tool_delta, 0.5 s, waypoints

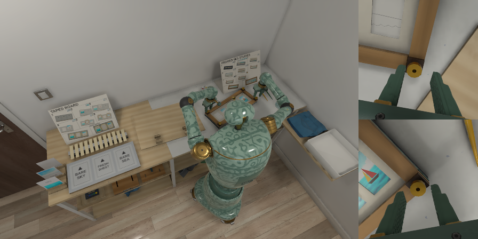R 666 1293 1166, 0 100 0, 99 0 13, 38. L 225 1286 1010, 0 100 -1, -81 -1 -59, 38. Base. Camera 1382, -1 82 58, 100 1 0

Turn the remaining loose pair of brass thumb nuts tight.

R500500500500500500500 L496500506500500478500 B500500500
